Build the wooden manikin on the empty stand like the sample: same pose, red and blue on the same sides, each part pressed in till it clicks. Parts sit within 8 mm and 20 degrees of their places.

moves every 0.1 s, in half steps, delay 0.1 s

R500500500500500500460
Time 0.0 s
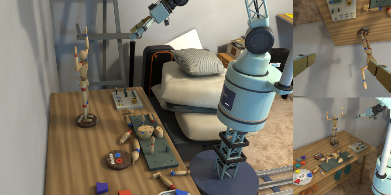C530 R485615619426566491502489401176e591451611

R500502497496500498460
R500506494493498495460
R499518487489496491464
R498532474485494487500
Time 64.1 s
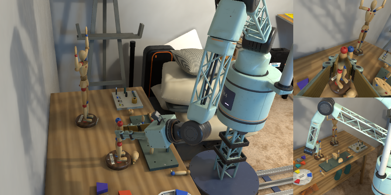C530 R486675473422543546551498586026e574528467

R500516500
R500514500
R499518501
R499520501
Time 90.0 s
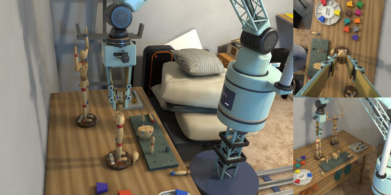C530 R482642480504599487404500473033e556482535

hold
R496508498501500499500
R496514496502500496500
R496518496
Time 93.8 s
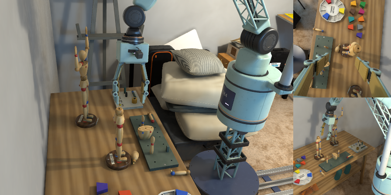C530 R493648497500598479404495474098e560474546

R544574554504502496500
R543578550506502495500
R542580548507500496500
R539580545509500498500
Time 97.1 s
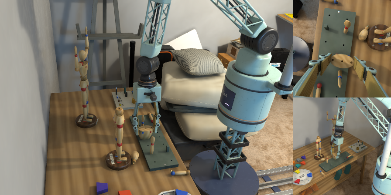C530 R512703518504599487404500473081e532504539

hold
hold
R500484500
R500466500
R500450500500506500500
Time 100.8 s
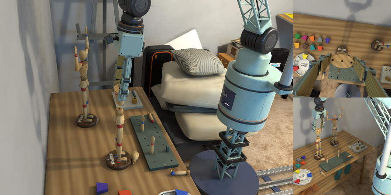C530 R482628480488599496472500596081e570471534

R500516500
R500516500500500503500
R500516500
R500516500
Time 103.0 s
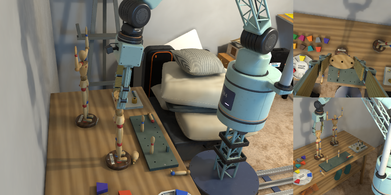C530 R481637480486599496473500596080e567475532

hold
hold
R500492500
R503474500
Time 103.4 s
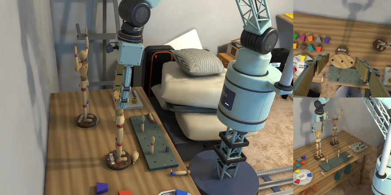C530 R481636480487599496473500596096e567474532

R506456500
R504446502
R503456500
R500478500
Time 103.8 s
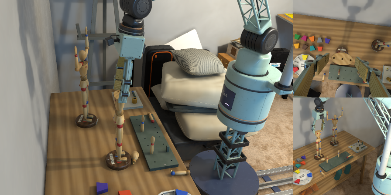C530 R482628480487599496473501596096e571471535

hold
hold
hold
R520494498501498499460
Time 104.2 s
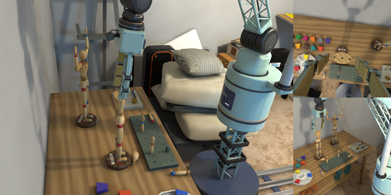C530 R482625480487599496473501596097e572470535

R541488495500496500460
R564482490496498501460
R578482488491502502460
R587490488483508505465
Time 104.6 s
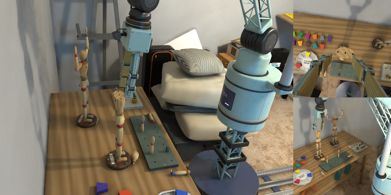C530 R490623479487599495472501596069e578466536

R591498487474514507500
R593510485471518507500
R591522484473520506500
R587536485479520506500
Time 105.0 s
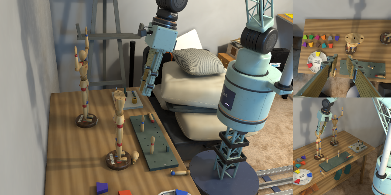C530 R510622476479596480481516597034e592456542

R580544489483518508500
R576554488488516508500
R574562489491514508500
R571570486495514510500
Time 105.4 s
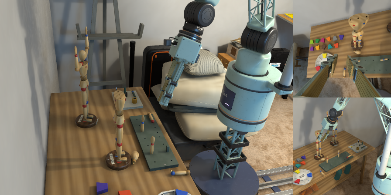C530 R528632473468590471493528596034e599455539

R569574483500512511500
R561582487504508510500
R557584491507506513500
R554586491509504516500
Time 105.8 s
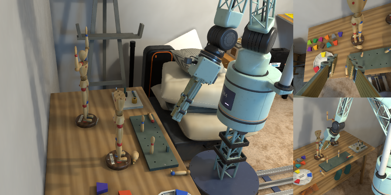C530 R542648471457586473499529596034e599462520

R551588491511502517500
R544584492511500517500
R540580493512498519500
R536576492512496519500
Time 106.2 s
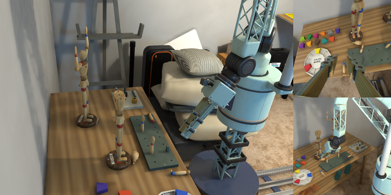C530 R553667469446582480497523597034e602480492

R531574493513496520500
R527570494512496522500
R524568494510496523500
R519566494509496524500
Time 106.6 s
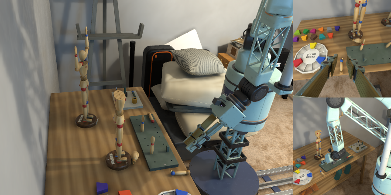C530 R560683468435574485491513599034e610503466

R517564492509494524500
R513560493507494526500
R506558495506496527500
R502550496503496524500
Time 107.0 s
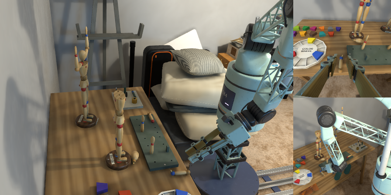C530 R563697466423562486486505599034e621531446

R496536496502498520500
R496522498501500513500
R496510498500500506500
hold
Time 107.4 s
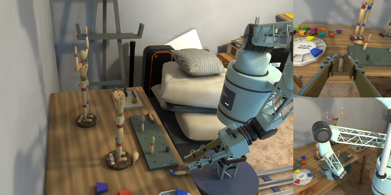C530 R563705465415551486484500599034e628552436

R500500500
hold
R493510498
R483524496
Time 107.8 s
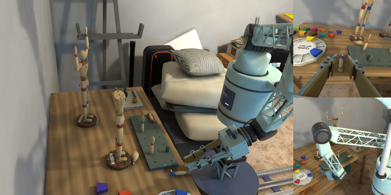C530 R563705465415550486484500599034e628552436

R473534495
R472538493
R473538495
R476534495
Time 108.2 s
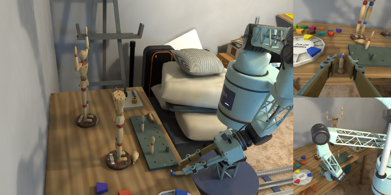C530 R558712464414550486484500599034e622559435

R485520498
hold
hold
R500500500
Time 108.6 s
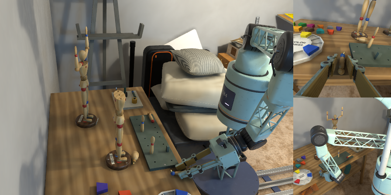C530 R554717464414550486484500599034e617564435

hold
hold
R500500500500500500466
hold
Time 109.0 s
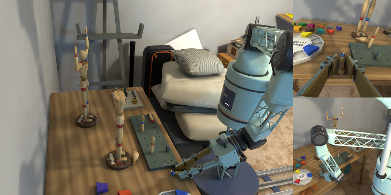C530 R554717464415550486484500599034e617564435

hold
hold
hold
hold
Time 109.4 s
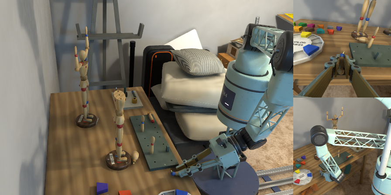C530 R554717464415550486484500599016e617564435

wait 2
R500482500
R500462500500502497500
R496444504498510491500
R490434507496518484500
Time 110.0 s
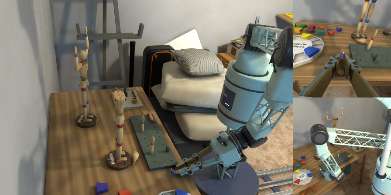C530 R555713464415550486484501599016e617559436

R484428509492522480500
R481428509491522478500
R477430510491522478500
R474430513490524477500
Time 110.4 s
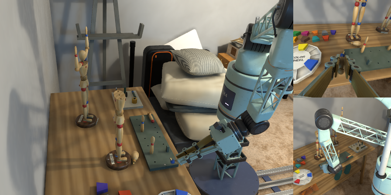C530 R552698465421561494498507600016e612531448

R471430516485524475500
R470432517484524477500
R468434516483522478500
R468436516481522477500
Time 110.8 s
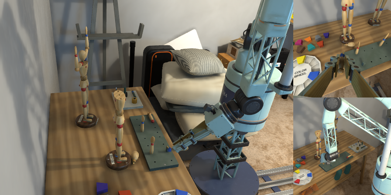C530 R546683468432573501518516597016e604503468

R465438516481522477500
R464438517480520475500
R464440517478518476500
R464440517477518478500
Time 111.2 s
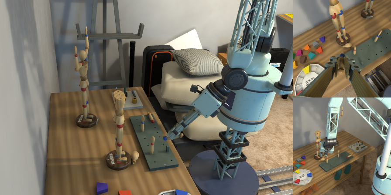C530 R539669472445584500537524590016e596483492

R464442517475518479500
R462444518475518479500
R461446520475516479500
R461446520474514481500
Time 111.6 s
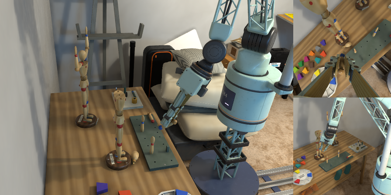C530 R531657476459591491553532579016e591469514

R460448518473514479500
R461448520473514479500
R458450520471512480500
R454446515471512483500
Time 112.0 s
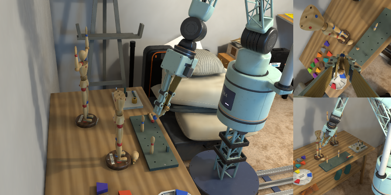C530 R523646480472593477567536565016e587462534

R458454520470512482500
R457454518468510483500
R454456518467510484500
R458462520467508484500
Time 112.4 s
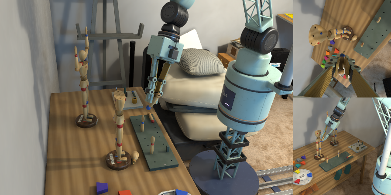C530 R513635484481589459577540550016e582459549

R455466519468508486500
R457468518465508486500
R460472518465506486500
R458474520465506489500
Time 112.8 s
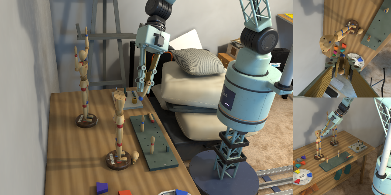C530 R504627488488579440584540536016e574460561

R460480518464506487500
R462482518462506489500
R462486518461504490500
R464488517462504491500
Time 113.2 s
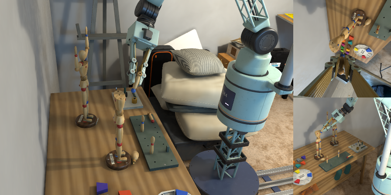C530 R496621492491562422589540522016e562467570

R465494516462504491500
R468498513461504490500
R468502513461504490500
R471508513462504491500
